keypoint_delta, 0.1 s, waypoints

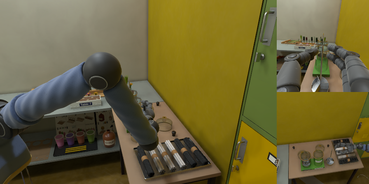R -5 560 1103, -22 1 98, 98 0 22, 26, tips 0 -25 176, 15 23 178, -15 23 178. Base. Camera 1603, -1 39 92, 100 2 0

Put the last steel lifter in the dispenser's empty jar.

R495510515t500500500i500500500m500500500 B500500500
